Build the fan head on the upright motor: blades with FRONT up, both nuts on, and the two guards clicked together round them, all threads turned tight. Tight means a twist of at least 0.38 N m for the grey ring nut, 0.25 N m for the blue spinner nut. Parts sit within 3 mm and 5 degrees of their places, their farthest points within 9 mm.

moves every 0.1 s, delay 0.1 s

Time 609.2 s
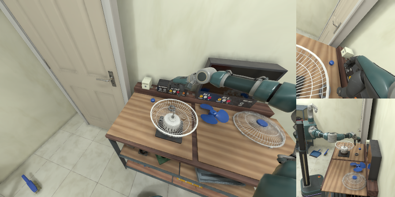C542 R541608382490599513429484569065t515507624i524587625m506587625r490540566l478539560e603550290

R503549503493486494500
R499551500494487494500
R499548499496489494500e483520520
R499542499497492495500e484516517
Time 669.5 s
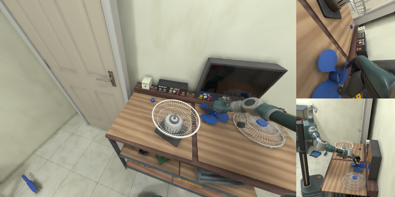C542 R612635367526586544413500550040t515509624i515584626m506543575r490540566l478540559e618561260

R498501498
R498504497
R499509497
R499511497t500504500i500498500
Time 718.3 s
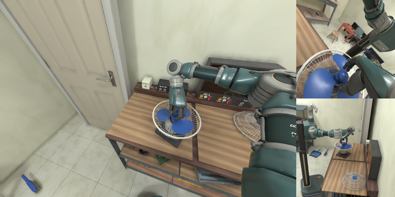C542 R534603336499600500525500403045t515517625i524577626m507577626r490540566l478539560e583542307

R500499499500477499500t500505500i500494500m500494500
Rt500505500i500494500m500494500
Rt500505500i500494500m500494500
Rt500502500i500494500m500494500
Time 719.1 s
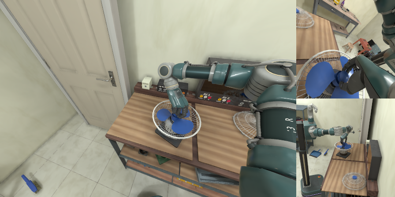C542 R535603336500600499546499411029t515524624i524568625m507568625r490540565l479540558e581540308

R499499499501535500500i499492498m499492497r500500497
R498499498501544500500r500500497l501500498
R498499498500549501500l501500498
R498499499500550501500r500500497l500500498
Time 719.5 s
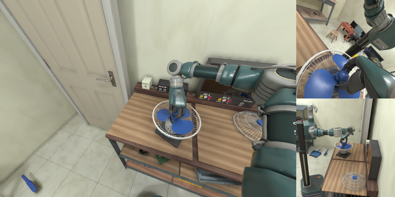C542 R534604336500600500485500401028t515525624i524567625m506568625r490540561l479540555e588542303

R498499499500550500500l500500498e529505475
R498499499500551500500r500501497l500500498
R498499499500551500500
R498499500500550501500r500501498l500501498e529506466
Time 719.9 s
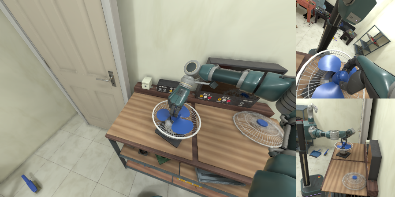C542 R534603336500600500421500439028t515524624i524567625m506567625r490541558l479540553e601545292

R498499500500550501500
R498499500500551500500
R498499500500549500500r500501499l500501499e521507465
R498499500500546500500
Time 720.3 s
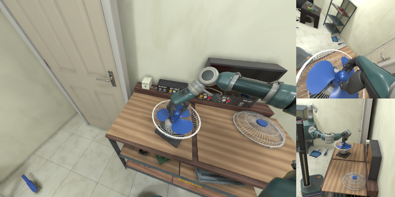C542 R533604336500600499400500509028t515524624i524567625m506567625r490541557l478541552e611548277

R498499500500543500500
R498499500500541501500r499501499
R499499500500540500500
R499499500500540500500
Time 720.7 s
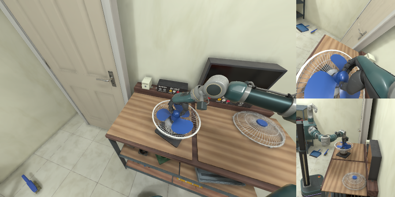C542 R533604337500600499425500566028t515524624i524567625m506567625r490542556l478541551e615550270

R499499500500540500500e499505502
R499499500500542499500e496506512
R499499500500545499500
R499500500500548499500
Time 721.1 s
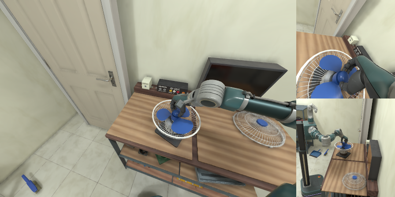C542 R533604337499600499478500598028t514524624i524566625m506567625r490542556l478542551e613551274

R500499500500550499500
R500499500499551499500e469481543
R499499500499552499500e465477543
R500499499500552499500
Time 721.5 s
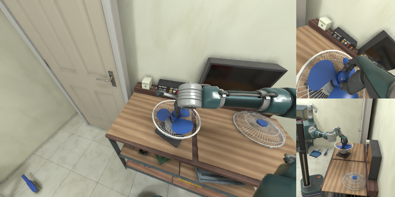C542 R534604337499600500551501586028t513524624i524566625m506567625r490542556l478542551e600542292

R500499499499552499500e461483534
R499499499499549499500e463477526
R499499498499541499500e469476517
R499499498499530499500t504516497i499495499m501493498r500501500e477481510
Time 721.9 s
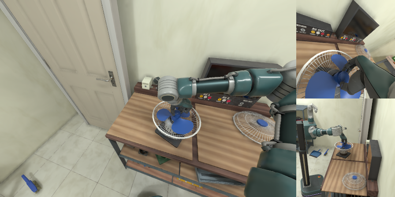C542 R535604337499600501594501533027t513524624i524566625m505568625r490542556l478542551e586534303

R499499498499516499500
R499499499499506499500
hold
R499499499
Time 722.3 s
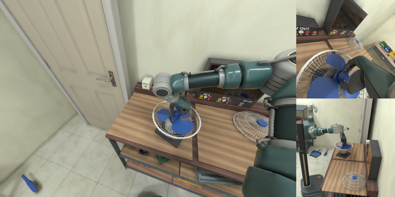C542 R535604337500600501598500519028t513525624i524567625m507568625r490543556l478542551e583532305

Rt503510498i499496499m500495498
R499499499499499500500t501502500i500499500m500499500
Rt500499500i500501500m500501500
R499499499500499500500t500499500i500501500m500501500
R499499499500499500500t500498500i500502500m500502500
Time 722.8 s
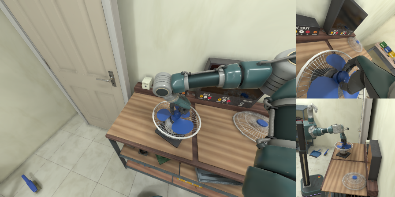C542 R535604337500600500598500520031t513523625i524568625m507569626r490543556l478542551e583532304

R499500498500499500500t500498500i500503500m500503500
R499500498500495500500t501494500i500507500m500506500r500499502l500499501
R499500499500484500500t501493500i500508500m500507500r500500504l501497503
R500499499500472500500t501495500r500499505l501498505
